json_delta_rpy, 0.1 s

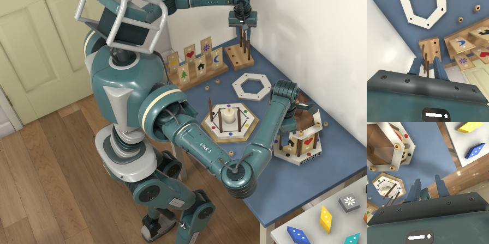R 340 -412 242, 0 0 -100, -42 -91 0, 36. L 599 132 192, 8 10 -99, -72 69 1, 29. Base. Camera -323 -1111 1413, 28 61 -74, 84 -53 -12

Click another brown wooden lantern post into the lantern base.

{"left": {"position": {"x": 11.2, "y": 6.5, "z": -0.9}, "rotation": {"roll": 0.2, "pitch": -0.2, "yaw": -2.0}}}
